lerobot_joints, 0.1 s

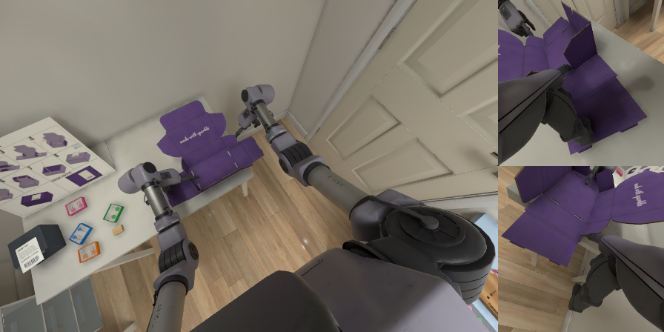R joints 41 5 50 29 -89 -85, 590 -267 819, -2 -21 -98, 14 97 -21, 59, tips 16 17 109, 30 143 97, 5 40 64, -11 38 59, -27 36 54. L joints 26 -3 71 25 -95 -85, 520 188 795, 0 18 -98, -3 98 18, 62, tips 18 -17 107, 31 -150 88, 5 -40 64, -11 -37 58, -27 -36 54. Torso joints 578. Base. Camera 205 -27 1583, 27 -16 -95, -52 -86 0
{"right_j1.pos": 41.0, "right_j2.pos": 5.1, "right_j3.pos": 50.1, "right_j4.pos": 28.6, "right_j5.pos": -88.8, "right_j6.pos": -85.4, "right_grip.pos": 62, "right_thumb_x.pos": 15.7, "right_thumb_y.pos": 17.3, "right_thumb_z.pos": 108.5, "right_index_x.pos": 30.3, "right_index_y.pos": 142.9, "right_index_z.pos": 97.5, "right_middle_x.pos": 5.0, "right_middle_y.pos": 40.3, "right_middle_z.pos": 63.9, "right_ring_x.pos": -11.2, "right_ring_y.pos": 37.7, "right_ring_z.pos": 58.8, "right_little_x.pos": -26.8, "right_little_y.pos": 36.2, "right_little_z.pos": 54.5, "left_j1.pos": 26.0, "left_j2.pos": -2.7, "left_j3.pos": 70.9, "left_j4.pos": 24.6, "left_j5.pos": -95.2, "left_j6.pos": -84.7, "left_grip.pos": 65, "left_thumb_x.pos": 17.7, "left_thumb_y.pos": -17.5, "left_thumb_z.pos": 107.3, "left_index_x.pos": 31.2, "left_index_y.pos": -149.7, "left_index_z.pos": 87.8, "left_middle_x.pos": 5.0, "left_middle_y.pos": -40.0, "left_middle_z.pos": 64.3, "left_ring_x.pos": -11.2, "left_ring_y.pos": -37.5, "left_ring_z.pos": 58.5, "left_little_x.pos": -26.9, "left_little_y.pos": -36.4, "left_little_z.pos": 54.2, "t1.pos": 578.3, "forward.pos": 0.0, "left.pos": 0.0, "turn_left.pos": 0.0}

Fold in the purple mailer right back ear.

{"right_j1.pos": 30.2, "right_j2.pos": 4.0, "right_j3.pos": 71.2, "right_j4.pos": 28.3, "right_j5.pos": -96.2, "right_j6.pos": -76.1, "right_grip.pos": 62, "right_thumb_x.pos": 14.9, "right_thumb_y.pos": 17.9, "right_thumb_z.pos": 108.1, "right_index_x.pos": 30.4, "right_index_y.pos": 143.1, "right_index_z.pos": 97.3, "right_middle_x.pos": 5.0, "right_middle_y.pos": 40.3, "right_middle_z.pos": 64.0, "right_ring_x.pos": -11.3, "right_ring_y.pos": 38.2, "right_ring_z.pos": 59.5, "right_little_x.pos": -26.9, "right_little_y.pos": 36.2, "right_little_z.pos": 54.4, "left_j1.pos": 25.1, "left_j2.pos": -3.1, "left_j3.pos": 70.0, "left_j4.pos": 22.7, "left_j5.pos": -93.3, "left_j6.pos": -84.7, "left_grip.pos": 49, "left_thumb_x.pos": 15.9, "left_thumb_y.pos": -17.1, "left_thumb_z.pos": 108.0, "left_index_x.pos": 29.2, "left_index_y.pos": -137.9, "left_index_z.pos": 102.4, "left_middle_x.pos": 5.0, "left_middle_y.pos": -40.0, "left_middle_z.pos": 64.3, "left_ring_x.pos": -11.3, "left_ring_y.pos": -38.0, "left_ring_z.pos": 59.2, "left_little_x.pos": -27.0, "left_little_y.pos": -36.7, "left_little_z.pos": 54.5, "t1.pos": 577.3, "forward.pos": 0.0, "left.pos": 0.0, "turn_left.pos": 0.0}
